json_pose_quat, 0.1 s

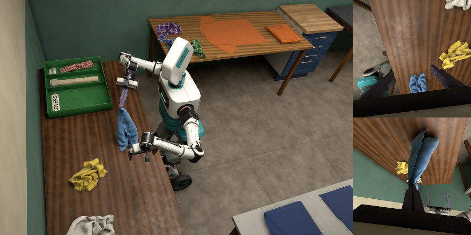R 445 57 318, 42 69 -59, -85 53 0, 1. L 406 400 242, 0 -28 -96, 100 0 0, 128. Base. Camera 686 1254 1606, -31 -59 -74, -93 34 12
{"right": {"position": [0.445, 0.057, 0.318], "rotation": [0.394, -0.434, 0.779, 0.221], "gripper": 0.001}, "left": {"position": [0.406, 0.400, 0.242], "rotation": [0.099, 0.702, 0.699, -0.100], "gripper": 0.128}, "base": [0.000, 0.000, 0.000]}

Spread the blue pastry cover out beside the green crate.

{"right": {"position": [0.440, 0.040, 0.291], "rotation": [0.373, -0.446, 0.785, 0.214], "gripper": 0.000}, "left": {"position": [0.406, 0.395, 0.239], "rotation": [0.089, 0.703, 0.700, -0.089]}}
